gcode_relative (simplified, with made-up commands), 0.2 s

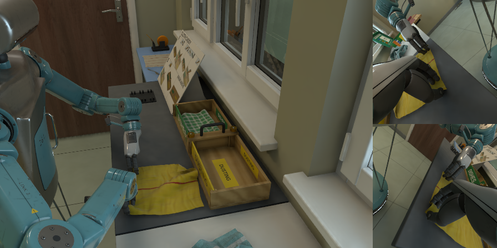R 371 -145 14, 0 1 -100, 21 98 1, 17, tips 16 35 122, 21 66 125, 4 67 124. L 403 50 14, 0 0 -100, 4 100 0, 20, tips 16 -33 123, 21 -67 125, 4 -68 124. Base. Camera 393 -878 735, 19 84 -51, 97 -24 -2

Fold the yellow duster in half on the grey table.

T1 G91 G1 X1.0 Y2.0 Z-0.3 A0.0 B0.0 C0.0 S4.4
T1 M100 (thumb) 0.6 1.3 0.5
T1 M100 (index) 0.0 -2.3 0.2
T1 M100 (middle) 0.0 -1.4 -0.4
T2 G91 G1 X0.0 Y-2.1 Z0.4 A0.0 B0.0 C0.0 S6.3
T2 M100 (thumb) 0.7 -4.5 -1.7
T2 M100 (index) -1.0 3.7 -1.4
T2 M100 (middle) 0.0 3.6 -0.9
